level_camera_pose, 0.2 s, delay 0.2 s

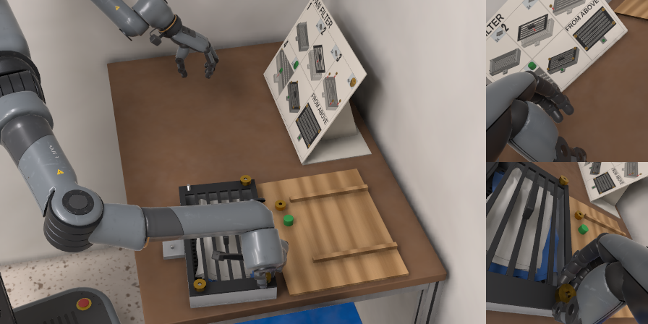R 35 1245 1050, -1 100 0, 25 0 97, 17, tips 15 26 123, 25 61 123, 6 59 125, -13 40 64. L -136 1153 1680, -2 100 1, -99 -2 -11, 46, tips 17 -16 124, 26 -78 125, 6 -78 125, -15 -78 121. Base. Camera 1307, -1 66 75, 100 1 0
R509811512499600500525500597017t500500500i500500500m500500500r500500500 L466788670498600501401498489046t500500500i500500500m500500500r500500500 B500500500

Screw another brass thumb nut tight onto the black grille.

R508811513500600500571500570002t505533488i499486495m500481490r500500495 Lt500501500m500499499
